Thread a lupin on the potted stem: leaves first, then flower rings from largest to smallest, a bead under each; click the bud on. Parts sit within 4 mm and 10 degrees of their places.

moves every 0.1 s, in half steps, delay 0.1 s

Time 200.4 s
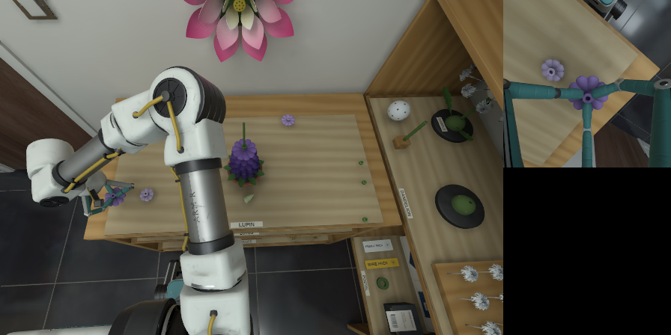C566 R396685306499600500401499485013t500487666i512507667m489506667e482573309

R596384522
R600388523
R601390526
R603392526e615468459
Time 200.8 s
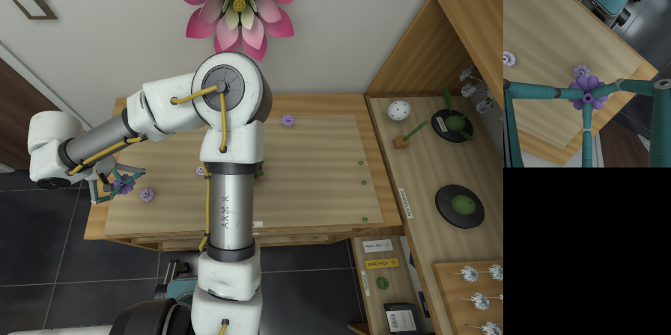C566 R412667310499600500401499485013t500487666i512507667m489506667e502565304

R607398526e611472453
R611402527e612478449
R615408528e608488448
R619412529
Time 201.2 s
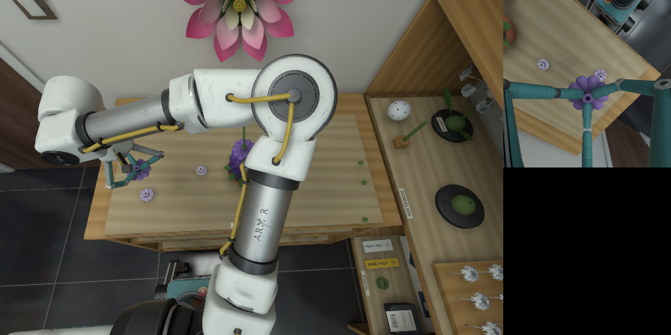C566 R429651315499600500401499485013t500487666i512507667m489506667e521560296

R623416531
R625420529e601510443
R629426531e595514443
R629430531e589516443
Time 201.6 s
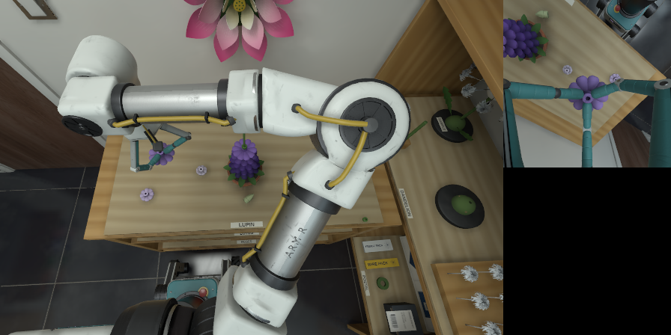C566 R450637321499600500401499485013t500487666i512507667m489506667e538561287

R630434533e584522444
R632438534
R635442533
R633444532
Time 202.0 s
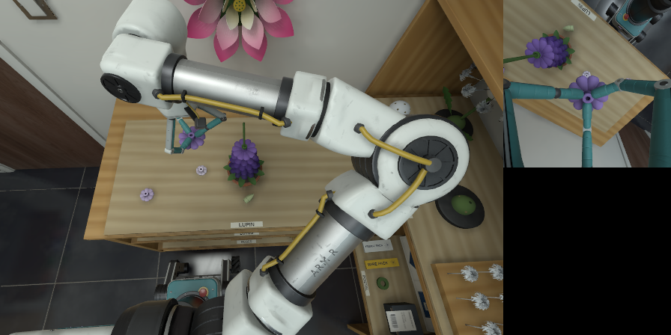C566 R468628326499600500401499485013t500487666i512507667m489506667e548564281

R627450530e554528457
R611458527e542520463
R588468521
R561476514
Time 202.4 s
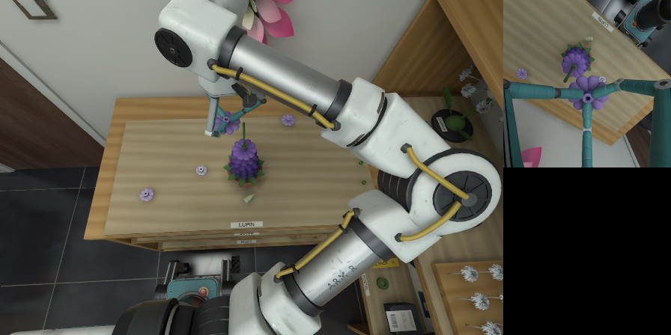C566 R491620332499600499401499485013t500487666i512507667m489506667e558569272

hold
Rt500502499i498499500m502499500
hold
hold
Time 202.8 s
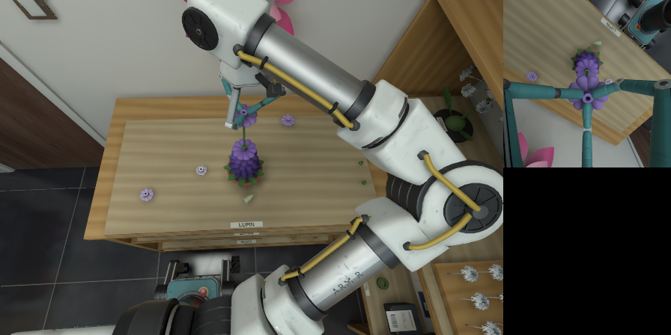C566 R497618334499600500401499485013t500487666i512507667m489506667e560570271

hold
R496512499
R496524499
R498534499
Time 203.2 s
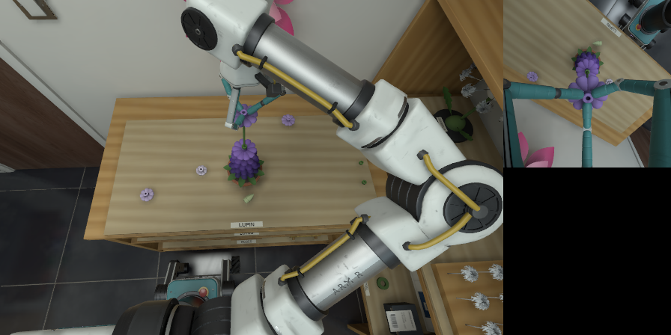C566 R497618334500600500401500485013t500488666i512507668m489506668e560570272

R498532499
R498528499
R497526497
R497530497
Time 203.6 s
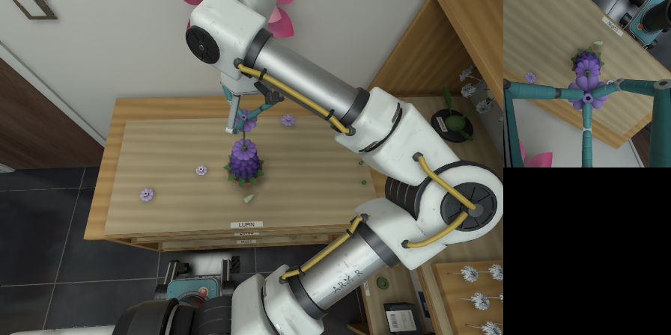C566 R497623334500600500401500485013t500488666i512507668m489506668e561572272

R497532497
R498524499
hold
hold
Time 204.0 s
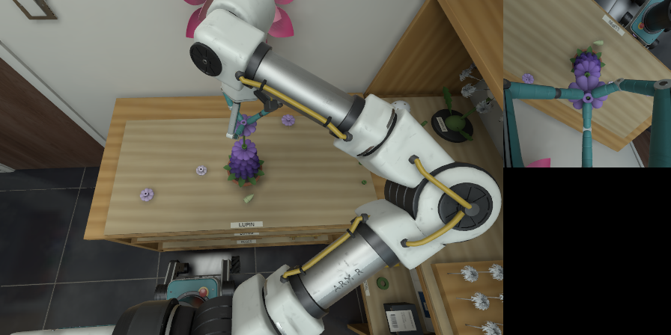C566 R497629334500600500401500485013t500488666i512507668m489506668e562575272

hold
R497498497
hold
R497506497
R497518497
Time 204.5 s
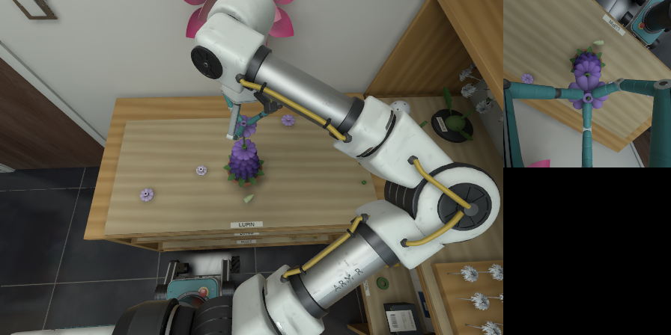C566 R497629334500600500401500485013t500488666i512507668m489506668e562575272

R499540497e509516499
R498562499e513524498
R498578499e515530499
R497588497e516536501
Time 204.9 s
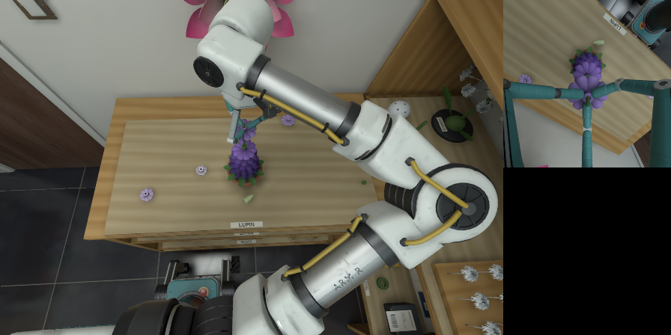C566 R497634334500600500401500485013t500488666i512507668m489506668e563577272

R499582497
R499568497
R497546497t500501500i497499498m502499498
R497526497
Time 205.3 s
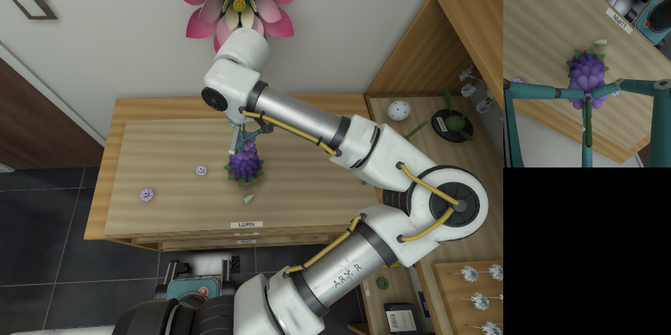C566 R497649334500600500401500485013t500488666i512507668m489506668e565583273

hold
hold
hold
R498484499i498499499m502499499
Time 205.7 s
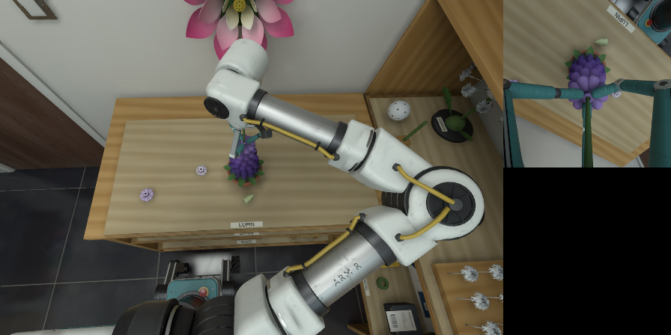C566 R497652334500600500401500485013t500488667i512507667m489506667e565583273

R498466499t500501500i499500500m501500500
R498438499t500499500i501500500m499500500
R497412497t500498500i501501500m499501500e492470491
R497388497t500497500i502501500m498501500e486458491
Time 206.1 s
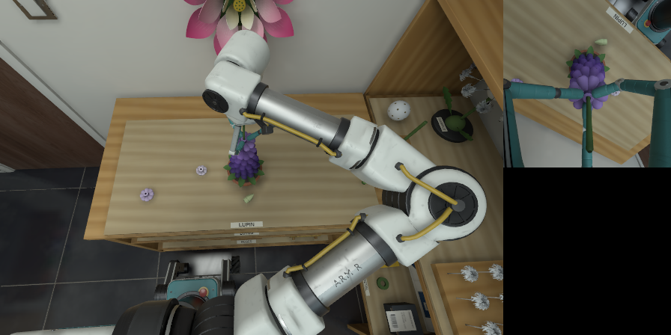C566 R497646334500600500401500485015t500487667i513507668m488506667e565582273

R499376497t500497500i502501500m498502500e482452492
R501382496t500496500i503502500m496502500
R509398497
R534428494i502501500m497501500
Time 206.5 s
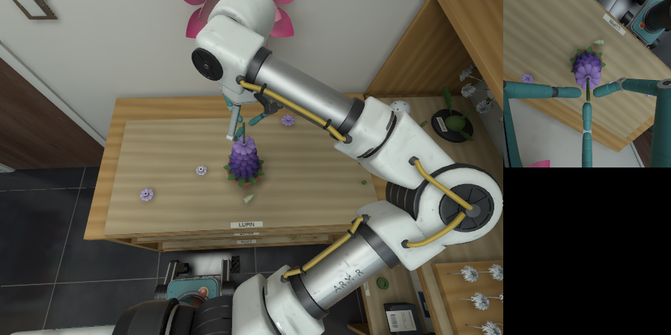C566 R498626334500600500401500485023t500482667i516509668m484509667e562573272

R561452493t500499501m499501500
R597482488e542532457
R620502488e554548446
R633520486e558560441
